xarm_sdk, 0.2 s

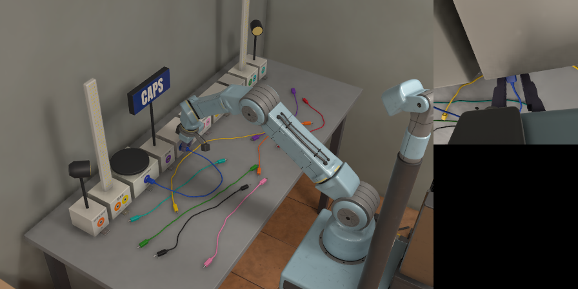R 719 -64 51, 22 0 -97, 0 -100 0, 23. Base. Camera -151 1123 1286, 40 -66 -64, -85 -53 1
arm.set_servo_cartesian([719.5, -64.2, 51.0, -179.8, -12.9, -0.2])
arm.set_gripper_position(267)
base.move(0.0, 0.0, 0.0)

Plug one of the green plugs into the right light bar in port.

arm.set_servo_cartesian([712.6, -62.7, 63.0, -179.8, -12.9, 1.6])
